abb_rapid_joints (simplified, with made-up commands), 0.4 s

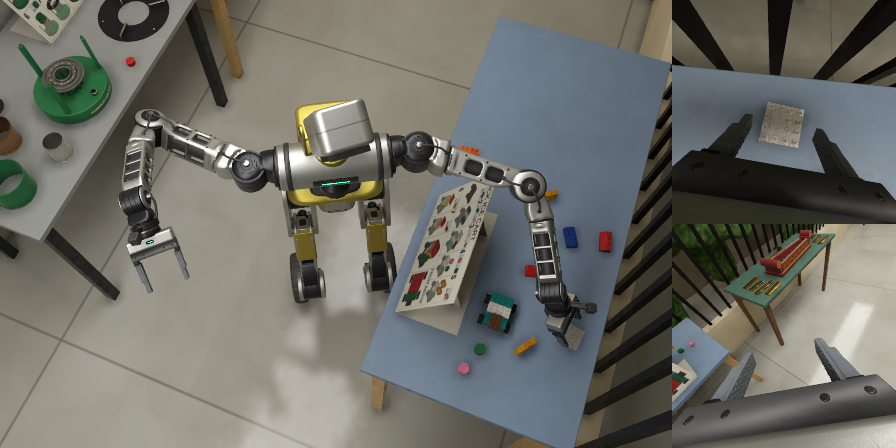R joints 83 124 -58 123 -60 56 -13, 334 -436 412, 79 22 -57, 26 -97 0, 82. L joints 79 69 -111 66 -113 44 69, 480 618 48, 30 40 -87, 80 -60 0, 84. Torso joints 388. Base. Camera 928 -21 1914, -42 1 -91, 11 99 -4
T_ROB_R: MoveAbsJ [83.0,124.1,-57.9,123.2,-59.8,55.6,-13.4], v10, fine, tool0;
T_ROB_R: g_MoveTo 82.2;
T_ROB_L: MoveAbsJ [78.8,69.2,-110.9,66.2,-113.0,43.6,69.1], v10, fine, tool0;
T_ROB_L: g_MoveTo 83.9;
Set_torso [387.6];
Set_base [0.0,0.0,0.0];

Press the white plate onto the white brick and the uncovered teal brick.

T_ROB_L: MoveAbsJ [74.6,64.9,-110.5,58.1,-108.5,39.5,64.9], v100, fine, tool0;
